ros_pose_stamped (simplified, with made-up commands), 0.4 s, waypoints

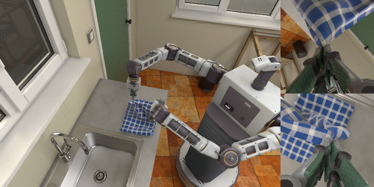R 575 -448 1125, 7 10 -99, 76 -65 -1, 3. L 483 -301 1153, -44 -66 -61, 65 -70 29, 2. Camera 974 276 2090, -35 -56 -75, -85 52 1
right_pose: {position: {x: 0.5752, y: -0.4478, z: 1.1252}, orientation: {x: -0.906, y: -0.418, z: -0.054, w: 0.031}}
right_gripper: {position: 0.0025}
left_pose: {position: {x: 0.4829, y: -0.3006, z: 1.1534}, orientation: {x: 0.856, y: 0.266, z: -0.346, w: 0.278}}
left_gripper: {position: 0.0016}

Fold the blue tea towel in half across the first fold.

right_pose: {position: {x: 0.5724, y: -0.4156, z: 1.1490}, orientation: {x: -0.856, y: -0.497, z: -0.118, w: 0.080}}
right_gripper: {position: 0.0044}
left_pose: {position: {x: 0.5281, y: -0.2574, z: 1.2055}, orientation: {x: 0.838, y: 0.260, z: -0.390, w: 0.281}}
left_gripper: {position: 0.0000}
